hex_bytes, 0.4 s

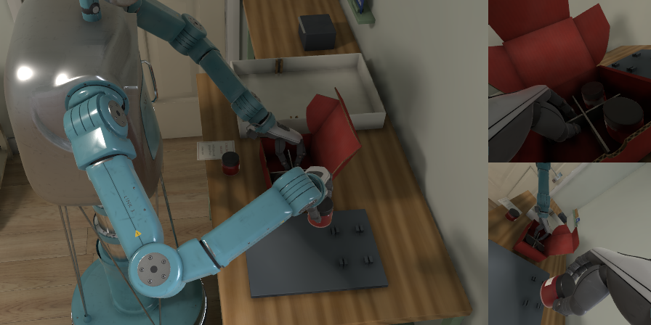R 175 971 787, 29 96 5, 29 -14 95, 46, tips 15 13 125, 21 74 126, 4 74 125. L 150 1227 1136, 13 93 -35, -99 9 -12, 6, tips 15 -35 125, 21 -56 126, 4 -56 126. Base. Camera 2049, 1 73 68, 100 -1 0

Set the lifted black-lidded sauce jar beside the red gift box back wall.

800800800800800800AC780080080080080080080080080083B7F87698008008007627FF8FF8018006EF8017FF7087FF800800800
